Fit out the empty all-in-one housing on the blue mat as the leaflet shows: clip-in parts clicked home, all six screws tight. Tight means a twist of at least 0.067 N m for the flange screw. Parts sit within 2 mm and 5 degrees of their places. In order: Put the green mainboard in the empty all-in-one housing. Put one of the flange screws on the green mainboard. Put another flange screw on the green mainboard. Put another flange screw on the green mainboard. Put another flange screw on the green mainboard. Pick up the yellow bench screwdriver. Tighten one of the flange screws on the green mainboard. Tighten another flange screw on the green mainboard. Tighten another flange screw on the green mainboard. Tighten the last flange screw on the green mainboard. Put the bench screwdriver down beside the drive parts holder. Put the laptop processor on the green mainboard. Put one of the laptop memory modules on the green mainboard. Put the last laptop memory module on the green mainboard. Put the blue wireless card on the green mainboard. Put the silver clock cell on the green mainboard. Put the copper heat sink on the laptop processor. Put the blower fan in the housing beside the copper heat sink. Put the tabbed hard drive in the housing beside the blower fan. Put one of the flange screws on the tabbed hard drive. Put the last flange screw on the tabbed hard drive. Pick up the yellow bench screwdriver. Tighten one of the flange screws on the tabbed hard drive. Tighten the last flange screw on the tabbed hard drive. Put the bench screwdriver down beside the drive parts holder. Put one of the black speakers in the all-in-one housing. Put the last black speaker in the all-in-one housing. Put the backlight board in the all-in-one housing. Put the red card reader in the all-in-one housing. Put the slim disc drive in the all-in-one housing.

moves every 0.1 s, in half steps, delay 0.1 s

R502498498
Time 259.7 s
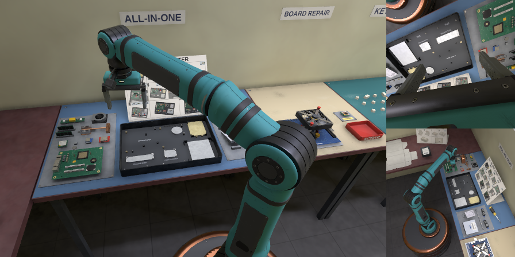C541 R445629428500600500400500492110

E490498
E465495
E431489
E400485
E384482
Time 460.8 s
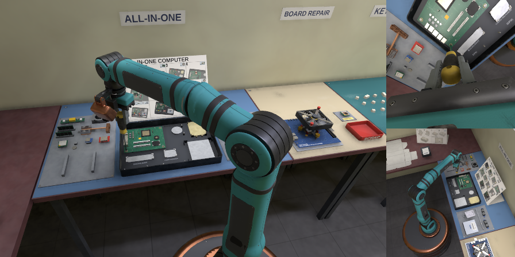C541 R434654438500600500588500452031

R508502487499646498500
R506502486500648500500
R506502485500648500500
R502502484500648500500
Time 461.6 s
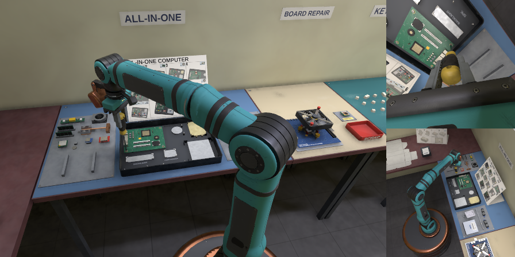C541 R435654435500600500452500412031

R492502491500648500500
R490502493500648500500
R489502495500648500500
R488502497501650498500
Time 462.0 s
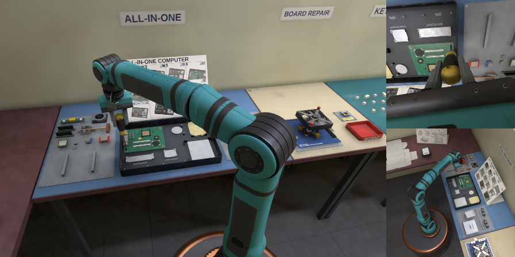C541 R433654434500600500404500472031

R488502500500652498500
R490502504500654500500
R491502506500656500500
R493502510500656500500
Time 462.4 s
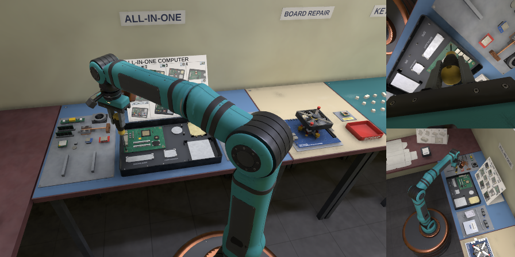C541 R431654434500600500414500550031

R495502511500656500500
R498502511500658500500
R502502513501658498500
R503502509501644498500
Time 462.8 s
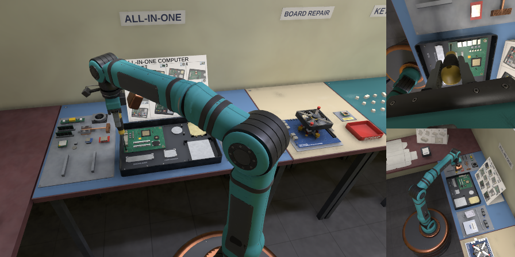C541 R430654436500600500479500598031

R503502506500602500500
R504502504500558500500
hold
hold
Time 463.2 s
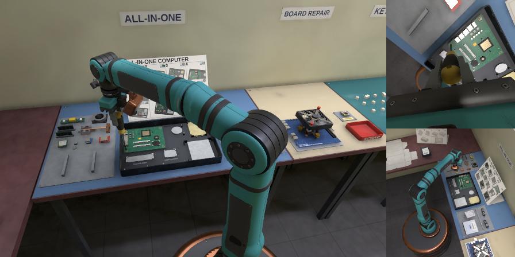C541 R430654437500600500530500595031

hold
hold
R501498497500498500500
R501496497500492500500
R501492496502490499500
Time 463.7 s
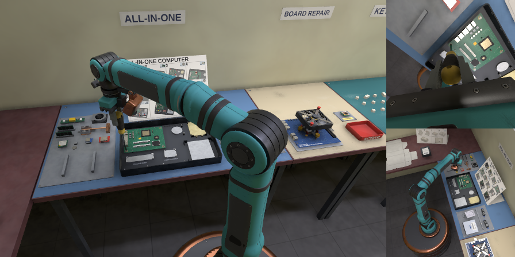C541 R430654438500600499531500595031

R503484497502490499500
R503472497500490500500
R502462499500486500500
R500464506501460502500
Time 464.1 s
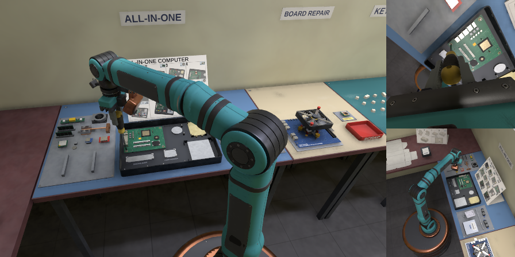C541 R430653437501600500526500596031

R500470515500430500500
R499478523500398500500
R497484530500378500500
R497488532500366500500
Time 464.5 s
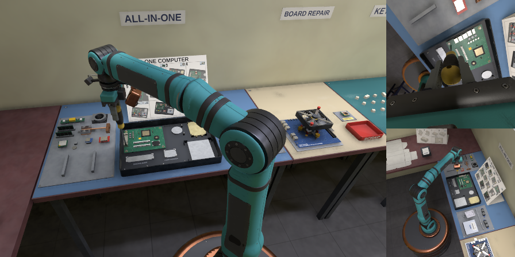C541 R430648439500600500496500600031

R497492532500360502500
R498492530499356502500
R498494528501354503500
R497494528501354501500
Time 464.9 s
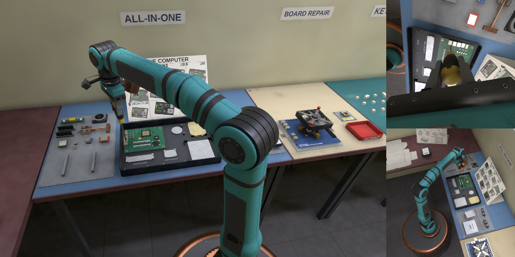C541 R429647445500600499429501571031

R497494528501354502500
R499496529500354500500
R499496529500354500500
R500496528500356500500
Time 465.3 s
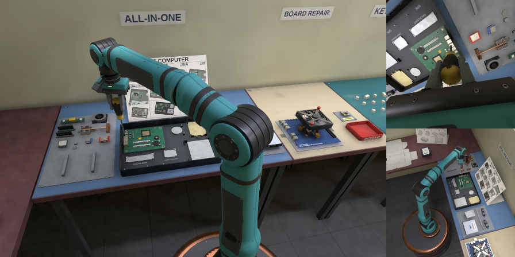C541 R428647449500600500400500499031

R498496526500356502500
R498496525499356502500
R496498527501354503500
R498498527501354501500
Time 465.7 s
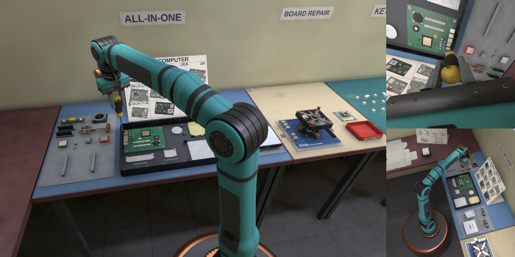C541 R428647454500600500430500428031

R499496527501354502500
R498496527500356500500
R497498527500356500500
R497500528500354500500
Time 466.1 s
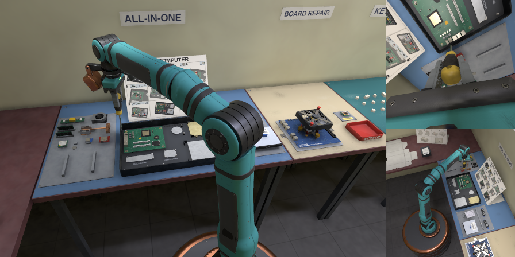C541 R427647458500600500502500400031

R498500528500354500500
R498498530500354500500
R498498530500358500500
R496502531500362500500
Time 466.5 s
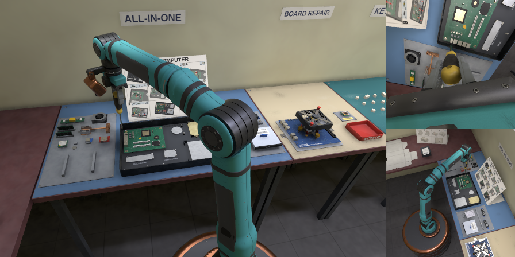C541 R426647463500600500573500431031

R498504530500374500500
R498504527500386500500
R498504521500406500500
R499506516500422500500
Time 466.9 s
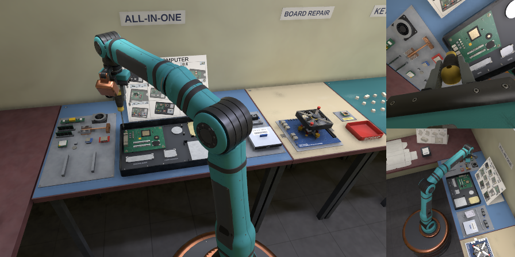C541 R426648468500600500600500495031

R501508510500444500500
R501508506500462500500
R501506502500478500500
hold
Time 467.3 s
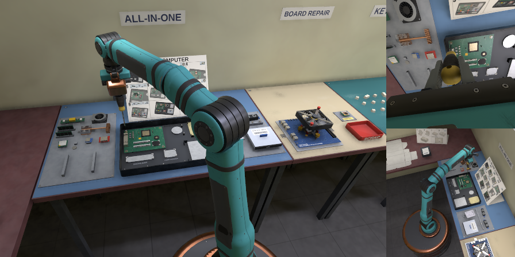C541 R425650471500600500595500531031

hold
hold
R503496497
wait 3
R503504499
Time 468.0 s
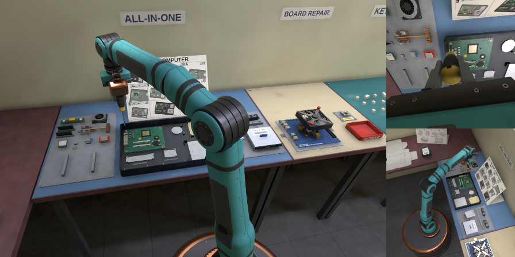C541 R425650471500600500594500535031

R503510499
R503514499
R503514497502506501500
R507512498502544501500
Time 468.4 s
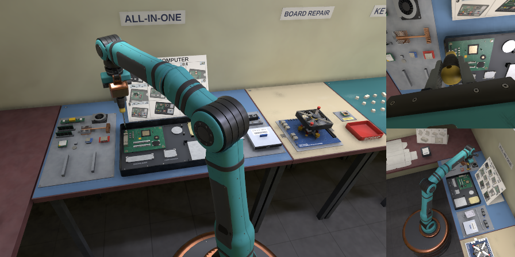C541 R425652471500600500594500535031

R510510497502588501500
R514506496500624500500
R515502495500640500500
R514502492500646500500
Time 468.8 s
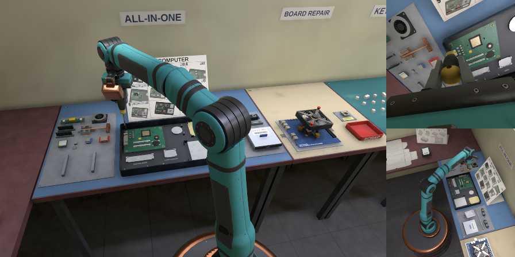C541 R427654471500600500600500491031

R513502491500648500500
R511502489500648500500
R510502486500648500500
R508502486500648500500
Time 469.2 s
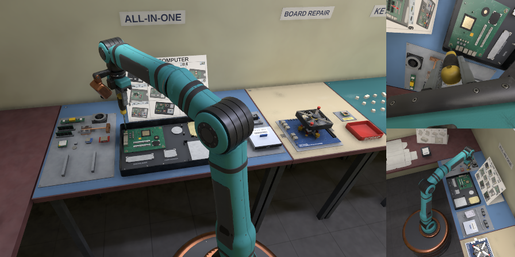C541 R428654469500600500562500422031

R505502484500650500500
R502502484500650500500
R499502484500650500500
R495502486500648500500
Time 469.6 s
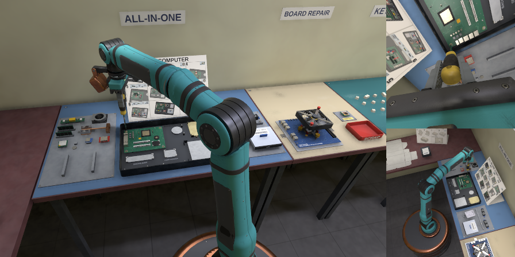C541 R429654467500600500486500401031

R493502487500648500500
R490502489500648500500
R488502491500650500500
R488502495500650500500
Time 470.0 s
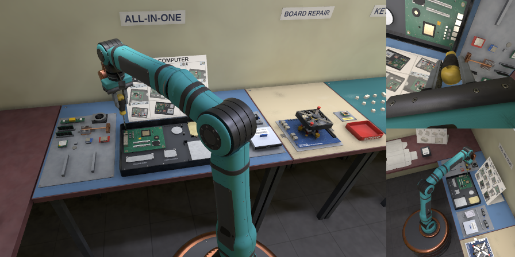C541 R427654466500600500419500441031

R488502497500650500500
R487502500500648500500
R490502503500648500500
R490502505500648500500
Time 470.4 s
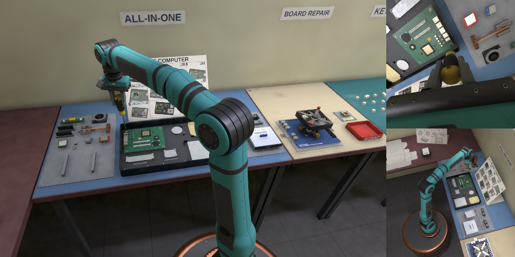C541 R425654466500600500402500519031

R492502507500650500500
R494502510500650500500
R496502511500650500500
R498502512500650500500
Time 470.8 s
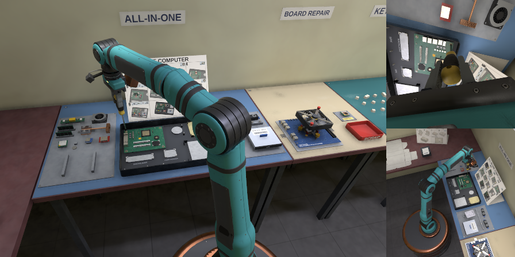C541 R424654467500600500446500584031

R503502513500650500500
R505502512500650500500
R505502508500616500500
R505502505500572500500
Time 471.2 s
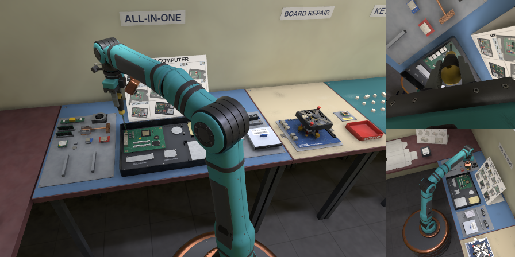C541 R424654469500600500524500597031

hold
hold
hold
hold
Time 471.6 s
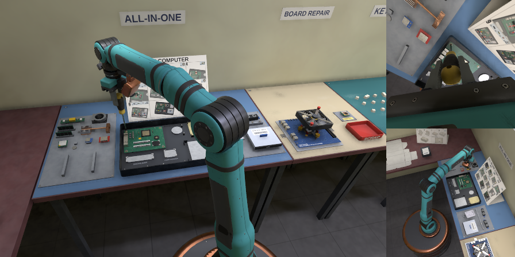C541 R424654470500600500544500590031

R501492497500496500500
R501484497500484500500
R499484494500446500500
R499488489500404500500
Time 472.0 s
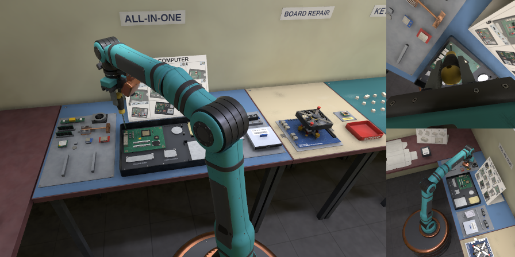C541 R424653470500600500541500591031

R499494486500372500500
R500496484500356500500
R503496484500352500500
R506496485500350500500
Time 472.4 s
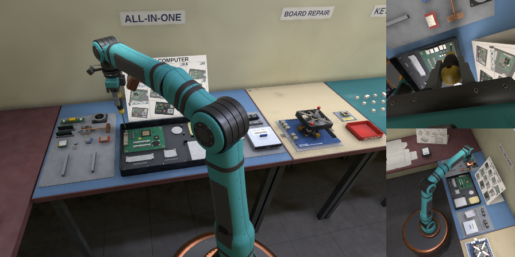C541 R423652468500600499475501597031

R509496486501348503500
R513498487501348503500
R515496490501348501500
R516496491500348500500
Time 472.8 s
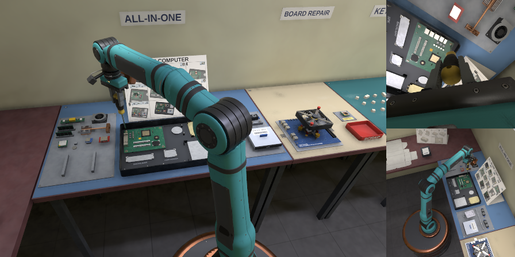C541 R424653466500600500412500548031

R516496496500350500500
R516496499500352500500
R516496502500354502500
R516496503500354502500
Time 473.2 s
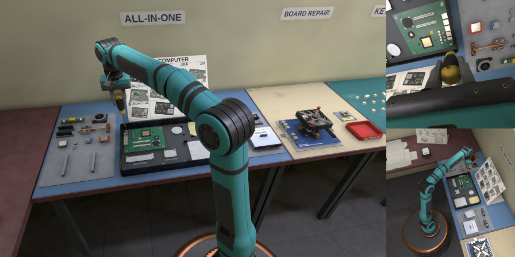C541 R426652465500600500405500469031

R513496506500354500500
R511498508500354500500
R508498509500354500500
R506498510500354500500
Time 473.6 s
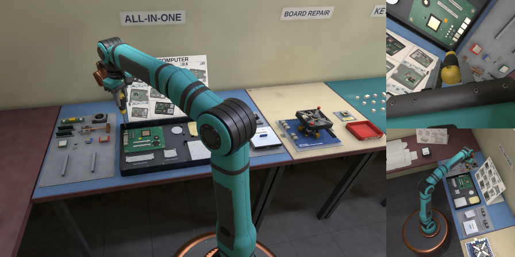C541 R428652467500600500456500410031

R504496511500352500500
R502496512500350500500
R500496512498348500500
R497496512498348500500
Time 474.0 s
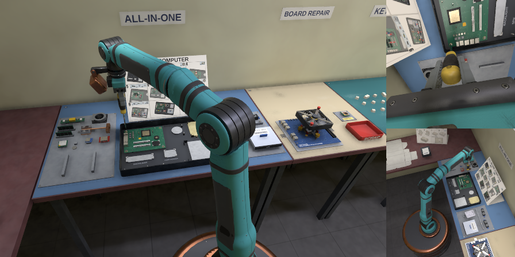C541 R429653469500600500534500406031

R495496511500348500500
R495500506500376500500
R497508503500422500500
R502510499500492500500
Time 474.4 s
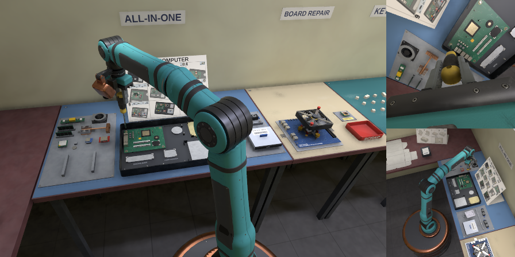C541 R428653470500600500590500456031

R507508495500560500500
R511502491500610500500
R511500487500638500500
R509500486500648500500
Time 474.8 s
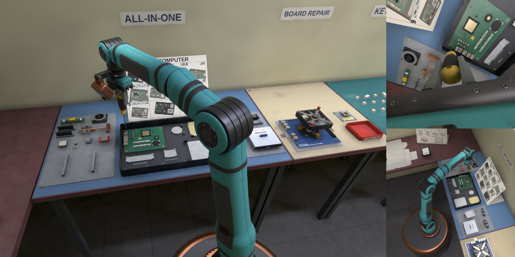C541 R428654470500600500574500432031

R506500484500650500500
R503500483500650500500
R501500484500650500500
R498500484500648500500
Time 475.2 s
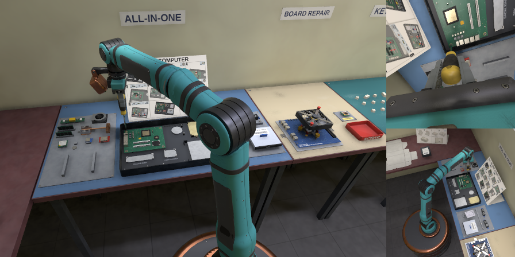C541 R429654468500600500502500400031

R495500486500648500500
R492500488499648498500
R490500489499648498500
R490500490500648500500
